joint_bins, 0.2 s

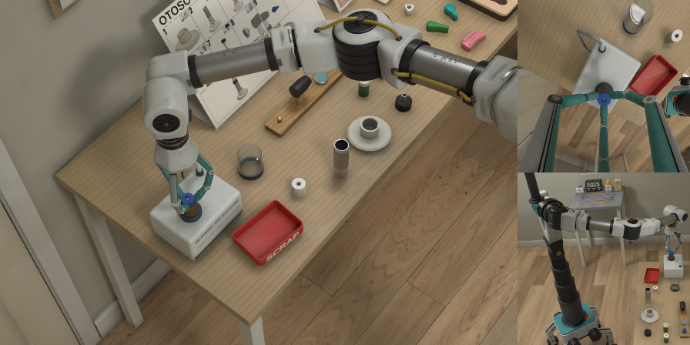R joints 74 41 -81 51 -99 81 47, 665 -336 917, 0 0 -100, -81 59 0, 20, tips 0 -17 199, 15 10 199, -13 8 199. Torso joints 463. Base. Camera 362 588 2350, 9 -57 -82, -99 -8 -6

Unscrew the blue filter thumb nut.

129 129 126 130 129 127 43 8 128 128 128 128 127 128 128 128 128 128 128 128 128
